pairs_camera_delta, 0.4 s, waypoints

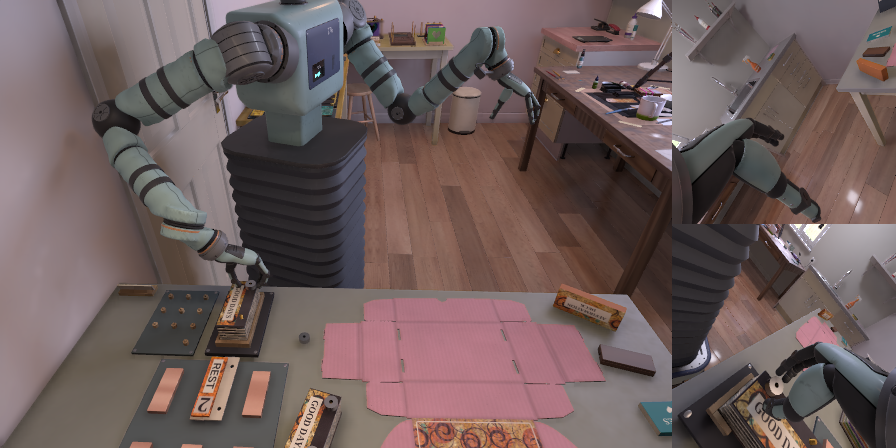R -191 128 911, 2 82 57, 99 -8 7, 32, tips 13 17 104, 20 62 105, 5 62 106. L 467 -281 1100, 3 82 57, -92 -20 34, 81, tips 13 10 103, 18 -89 104, 3 -90 105. Base. Camera 1519, -3 -82 -57

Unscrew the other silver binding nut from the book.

R: position x=+2 y=+1 z=+3 rotation rx=+0.3 ry=+15.9 rz=+10.4 grip=-11 thumb thumb_x=+0 thumb_y=+6 thumb_z=+0 index index_x=+0 index_y=-8 index_z=+0 middle middle_x=+0 middle_y=-6 middle_z=-1 | L: position x=+0 y=+0 z=+0
